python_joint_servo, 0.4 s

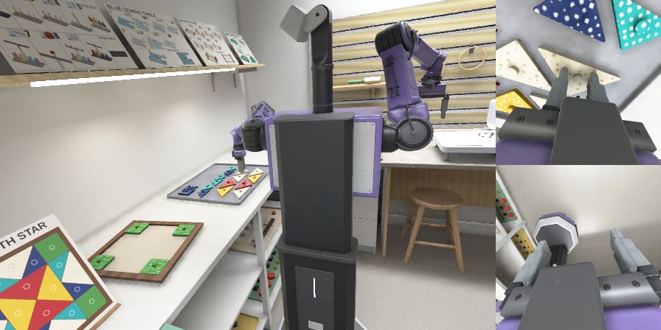R joints 162 -13 -27 98 45 -86 -5, 474 -346 323, 0 0 -100, 0 -100 0, 94. L joints 101 10 -50 59 76 -73 66, 540 556 31, 0 0 -100, 98 20 0, 32. Torso joints 709. Base. Camera -834 -142 564, 86 41 -32, 40 -91 -11
right.servo_j([2.824, -0.225, -0.468, 1.707, 0.788, -1.494, -0.079])
right.gripper.move(0.094)
left.servo_j([1.769, 0.170, -0.866, 1.037, 1.319, -1.269, 1.150])
left.gripper.move(0.032)
torso.move(0.709)
base.move(0.000, 0.000, 0.000)

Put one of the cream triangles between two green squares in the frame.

left.servo_j([1.765, 0.171, -0.864, 1.035, 1.319, -1.266, 1.149])
left.gripper.move(0.000)
